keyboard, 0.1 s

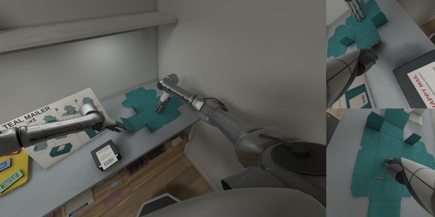R 58 675 636, 47 88 11, -86 48 -16, 38, tips 30 105 101, 29 152 109, 4 165 111, -19 157 105. L -334 676 378, -27 92 -29, -64 -40 -66, 39, tips 30 -105 101, 29 -155 104, 5 -166 110, -19 -157 105. Base. Head -19 48. Camera 722, 0 74 67, 100 0 0

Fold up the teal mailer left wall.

R> d1 f1 w1 x15 L> d6 f1 w5 j1
